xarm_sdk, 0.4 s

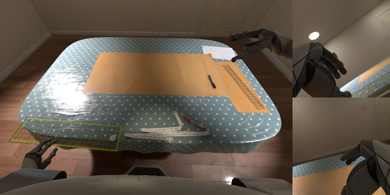R 580 -337 404, 29 77 -57, 96 -27 13, 104, tips 9 -10 133, 26 112 135, 7 113 135, -11 43 71. L 260 456 62, 84 -5 -53, -53 4 -85, 35, tips 14 -25 134, 25 -77 135, 7 -77 135, -10 -43 72. Camera 125 1 663, 60 2 -80, 3 -100 0
right.set_servo_cartesian([579.9, -337.1, 403.7, 167.3, -54.3, 84.7])
right.set_gripper_position(850)
right.move_thumb(8.8, -10.1, 133.0)
right.move_index(25.8, 112.2, 135.0)
right.move_middle(6.5, 112.7, 135.3)
right.move_ring(-11.2, 43.0, 71.1)
left.set_servo_cartesian([260.4, 455.9, 61.9, -122.2, 0.2, -93.4])
left.set_gripper_position(289)
left.move_thumb(14.4, -25.1, 133.9)
left.move_index(25.4, -76.6, 135.3)
left.move_middle(6.9, -76.5, 135.0)
left.move_ring(-10.2, -43.2, 71.6)

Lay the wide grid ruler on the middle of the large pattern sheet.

right.set_servo_cartesian([579.8, -337.1, 403.7, 167.2, -54.3, 84.8])
right.move_thumb(8.8, -9.9, 133.1)
right.move_index(25.9, 112.2, 134.9)
right.move_ring(-11.2, 43.0, 71.0)
left.set_servo_cartesian([252.8, 456.3, 13.3, -120.0, 0.1, -93.4])
left.set_gripper_position(285)
left.move_thumb(14.3, -25.2, 134.1)
left.move_index(25.3, -75.9, 135.3)
left.move_middle(6.8, -76.2, 135.1)
left.move_ring(-10.2, -43.2, 71.7)
